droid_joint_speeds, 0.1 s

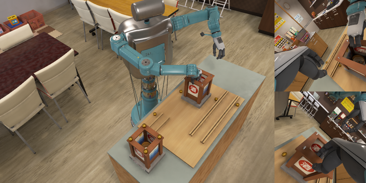R joints 85 -11 -84 49 113 -68 -60, 440 166 1043, -5 4 -100, -38 92 6, 26, tips 15 21 124, 21 62 126, 5 62 125. L joints 124 89 -104 131 75 -74 44, 399 361 1154, 0 0 -100, -100 0 0, 20, tips 15 -29 125, 21 -64 125, 5 -65 125. Torso joints 382. Base. Camera 1280 -565 2101, -65 22 -73, 42 90 -10

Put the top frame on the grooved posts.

[-0.01, 0.00, 0.00, 0.00, 0.00, 0.00, -0.01, 0.88, -0.022, -0.148, 0.057, 0.005, 0.084, 0.040, 0.005, 0.039, 0.018, 0.00, 0.00, 0.00, 0.00, 0.00, 0.00, 0.00, 0.79, 0.000, 0.000, 0.000, 0.000, 0.000, 0.000, 0.000, 0.000, 0.000, 0.000, 0.000, 0.000, 0.00]
